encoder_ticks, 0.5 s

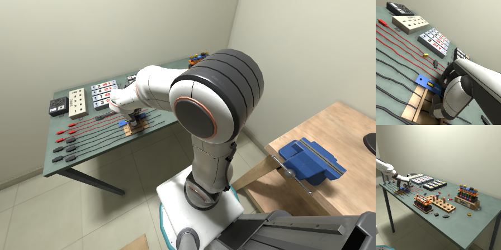R joints -19 0 126 -50 28 53, 575 135 10, 3 -2 -100, 99 -10 3, 26, tips 23 34 155, 23 99 157, 9 62 105, -14 57 94, -30 55 85. Torso joints 351. Base. Camera 3 117 588, 50 -32 -80, -54 -84 0
1827,2045,3481,1482,2367,2648,26,23,34,155,23,99,157,9,62,105,-14,57,94,-30,55,85,351,0,0,2048

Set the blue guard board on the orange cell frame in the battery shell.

1826,2056,3491,1451,2349,2690,26,23,33,155,23,99,157,8,62,105,-14,57,94,-30,55,84,351,0,0,2048
